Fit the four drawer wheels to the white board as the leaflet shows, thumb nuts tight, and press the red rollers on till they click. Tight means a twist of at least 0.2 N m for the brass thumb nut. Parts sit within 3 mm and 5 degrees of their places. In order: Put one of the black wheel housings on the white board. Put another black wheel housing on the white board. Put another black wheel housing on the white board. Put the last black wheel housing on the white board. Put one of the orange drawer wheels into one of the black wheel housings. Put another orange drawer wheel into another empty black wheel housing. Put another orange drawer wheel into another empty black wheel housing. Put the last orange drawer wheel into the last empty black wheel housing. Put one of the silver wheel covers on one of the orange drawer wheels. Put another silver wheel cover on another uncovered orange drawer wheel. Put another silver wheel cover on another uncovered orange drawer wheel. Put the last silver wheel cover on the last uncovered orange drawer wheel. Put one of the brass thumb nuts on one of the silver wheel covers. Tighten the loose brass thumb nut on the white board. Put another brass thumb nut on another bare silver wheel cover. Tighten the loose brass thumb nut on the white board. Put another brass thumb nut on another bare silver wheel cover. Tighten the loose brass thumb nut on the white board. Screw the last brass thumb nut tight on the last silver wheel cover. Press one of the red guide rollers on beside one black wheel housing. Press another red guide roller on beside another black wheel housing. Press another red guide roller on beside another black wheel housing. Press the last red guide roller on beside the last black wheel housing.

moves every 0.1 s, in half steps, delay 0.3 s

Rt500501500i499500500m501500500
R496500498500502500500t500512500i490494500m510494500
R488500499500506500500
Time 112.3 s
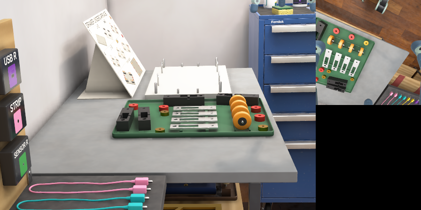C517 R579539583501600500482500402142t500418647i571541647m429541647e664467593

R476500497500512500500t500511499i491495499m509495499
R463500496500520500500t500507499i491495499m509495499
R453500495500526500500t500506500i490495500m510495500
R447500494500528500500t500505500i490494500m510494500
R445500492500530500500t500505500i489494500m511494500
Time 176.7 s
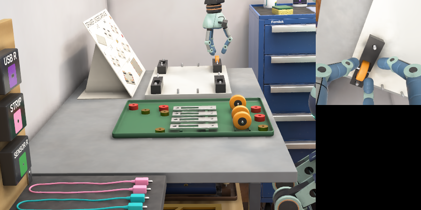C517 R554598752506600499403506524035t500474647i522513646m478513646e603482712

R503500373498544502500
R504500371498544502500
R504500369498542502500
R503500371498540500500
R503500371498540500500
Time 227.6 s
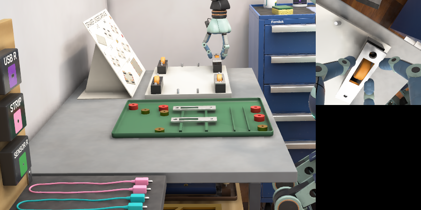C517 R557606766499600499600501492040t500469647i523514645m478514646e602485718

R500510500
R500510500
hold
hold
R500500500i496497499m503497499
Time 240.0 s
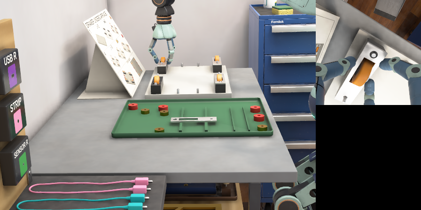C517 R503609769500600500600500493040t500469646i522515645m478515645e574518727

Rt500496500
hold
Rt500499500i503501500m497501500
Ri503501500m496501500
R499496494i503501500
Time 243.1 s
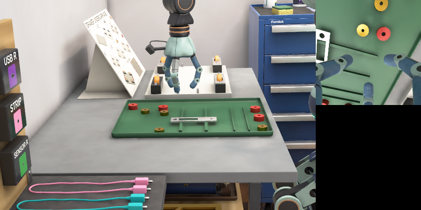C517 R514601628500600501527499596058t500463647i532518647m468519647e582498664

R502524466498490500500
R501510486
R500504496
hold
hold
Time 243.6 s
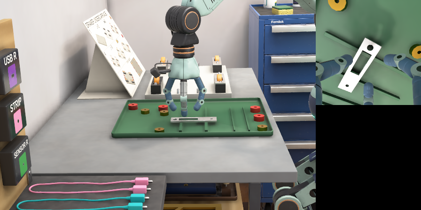C517 R516612606500600500507500600058t500463647i532518647m468519647e578509651

hold
R500504500
R500510500
R500516502
R500520504
R500520502
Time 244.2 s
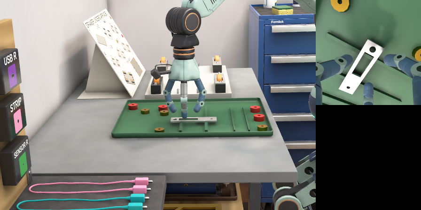C517 R516612605500600500507500600058t500463647i532518647m468519647e578509651

R500518500
R500512500
R500506500
hold
R500502500t500505500i495497500m505497500
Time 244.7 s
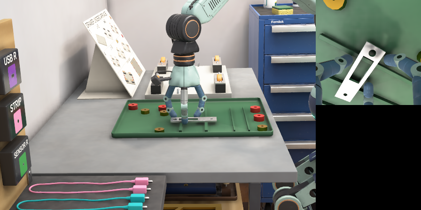C517 R516617606500600500507500600058t500463647i532518647m468519647e577511651

hold
Rt500505500i495497500
Rt500501500
Rt500504499i494497498m505497498
Rt500507498i491495497m508495497
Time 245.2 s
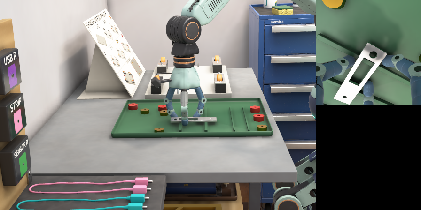C517 R516618606500600500507500600050t500467647i528516647m472516647e577512651

hold
Rt500508498i495495498m506495498
Rt500509498m504495499
Rm503495499
Rt500508498i498495499m502495499
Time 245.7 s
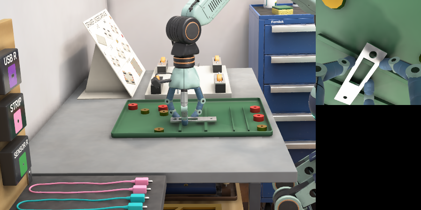C517 R516618606500600500507500600040t500469647i522515645m478515645e577512651

R500498502
R496490517500492500500
R488478539500478500500
R479464569500462500500
R472452595500446500500i498494499m501494499
R468448616502436500500
R463448629502430502500
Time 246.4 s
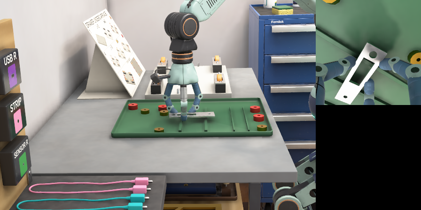C517 R514615612500600500496500600040t500469647i522515646m478515646e577510653

R462452633502426500500i495496498m505496498
R461456631502426500500
R461470631502426500500
R462484633502426500500
R463496627502428502500t500507498i498495499m503495499
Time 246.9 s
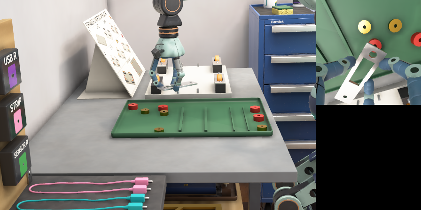C517 R505602644500600499438501578040t500469647i522515646m478514646e578500670

R465500622502430502500
R470500602502442500500i499495499m501496499
R478502577504456500500t500506498
R486508544502474502500i500496499m500496499
R494514519502488500500
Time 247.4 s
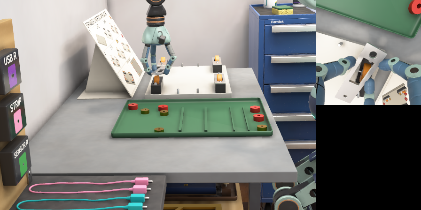C517 R495598679500600499403500524039t500469647i521515645m479515646e576501684

Rt500508498i498495499m502495499
Ri496496498m504496498
R500500500500500502500
hold
hold
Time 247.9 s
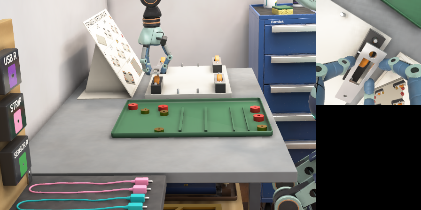C517 R493600687500600500400500507039t500468647i521514645m479514646e573504689

hold
R501500494
R501502490502500498500
R501504490
R501506490
R503506490
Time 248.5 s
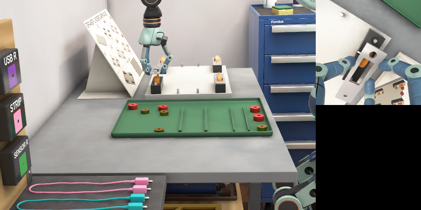C517 R493601686500600500400500507038t500469647i520515645m480515645e573504689

R501506490i498495499m502495499
R499508494500500498500
R500510498
R500512500
R500512500
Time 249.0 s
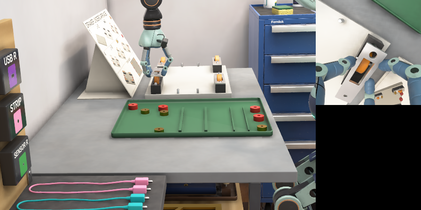C517 R493602684501600501400500507038t500469647i520515645m480514645e573504687

R500510500
R500510500t500507498i499495499m501496499
R500510500
R500512500i498497499m502496499
R500512500
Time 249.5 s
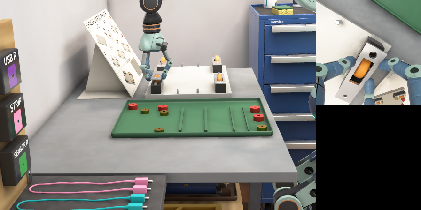C517 R493605684502600501400501507039t500469647i520514645m479514645e571506687

R500512500i497496499
R502510500
R502508500
Ri499496499m502496499
Rt500506498m501497499
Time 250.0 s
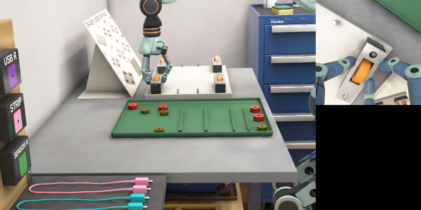C517 R493608684501600501400501507039t500469647i520515645m479514645e571507687

R500500500t500505498i500496499m500497499
Rt500504499i500497500
Rt500502500i500499500m500499500
Rt500499500i501500500m500500501
Rt500497500i502501500m498501500
Rt500495500i504502500m496502500
Rt500495500i508503501m491503501
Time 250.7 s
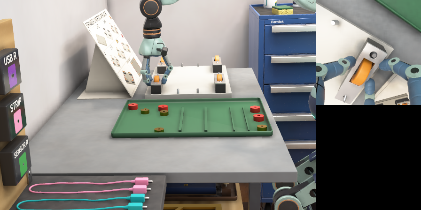C517 R493609684501600501400501507040t500469647i521515645m479515645e570508687

Rt500498500i508502501m491502501
Rm494501501
hold
R500490500
R500474500i501500500m499500500
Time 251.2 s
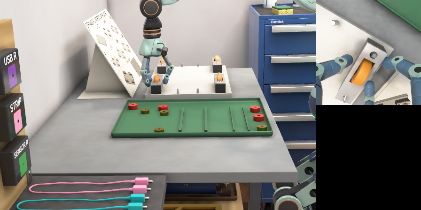C517 R493609684501600501400501507053t500463647i528518646m472518646e570508687

R503458488500496500500
R505450471500492500500t500504500i498498500m503498500
R508460447500488500500i499499500m501499500
R512480422500482500500t500505499i495496499m506496499
R512492400500474500500t500506500i496497500m504497500
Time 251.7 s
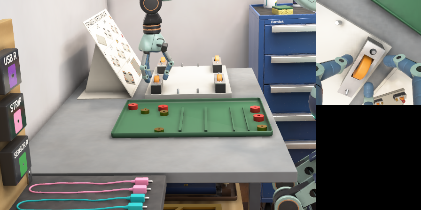C517 R494604683501600501400501506056t500464647i531518646m469518647e572505687

R515500390500472500500
R516510386498472500500t500505500i497498500m503498500
R516520384498470500500i496498500m504498500
R514532388498472502500t500501500i499500500m501500500
R515544392498472502500t500504499i496498499m504498499
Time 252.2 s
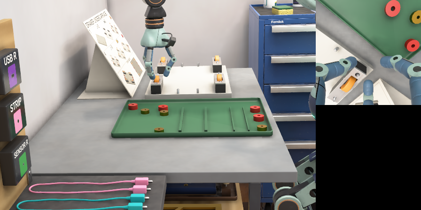C517 R496598661501600501401501487043t500471647i526515646m474515646e575503677

R514548408498476500500t500501500i499500500m501500500
R511546430498482500500t500504499i495497499m505497499
R506532457498490500500t500500501i501500500m500500501
R504516479500496500500t500499501i500500501
hold
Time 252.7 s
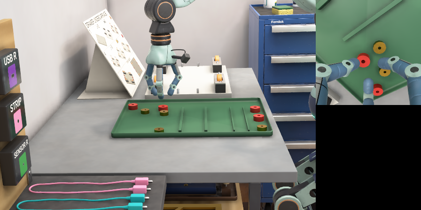C517 R501608631500600501408500462034t500476646i522513646m478513646e573509664

R500502500t500499500
hold
hold
R500504500
R500508500
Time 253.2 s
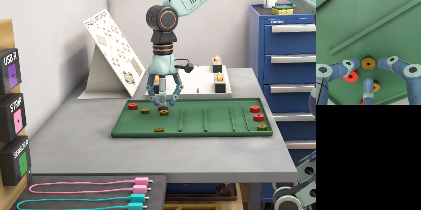C517 R501612625500600500410500457034t500475647i522513647m479513647e572512660

R498516502
R496520502
R496522500
R498518500
R500512500
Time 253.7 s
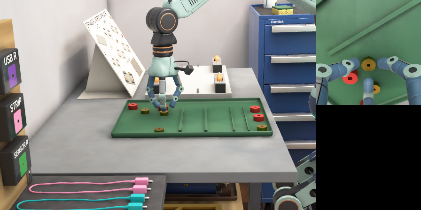C517 R501614626500600500410500457034t500475647i522513647m478513647e571513660

R502506500
hold
R500502500
Rt500505500i495497500m505497500
hold
